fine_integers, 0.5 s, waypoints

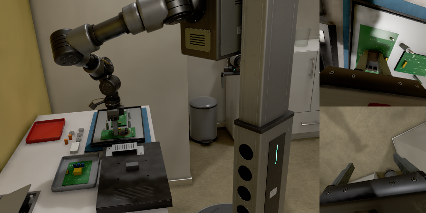R 425 -503 24, 0 0 -100, 74 68 0, 110. L 389 340 44, 0 0 -100, 83 -56 0, 27. Base. Camera -717 955 645, 73 -57 -37, -63 -77 -6
42462,-50272,2440,-12638,-28756,-1,11000,38853,33979,4364,-27721,-14754,5,2727,0,0,0

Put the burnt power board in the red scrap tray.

42467,-50277,2435,-12638,-28755,-1,11000,38854,33995,7506,-27718,-14766,-10,0,0,5,-1
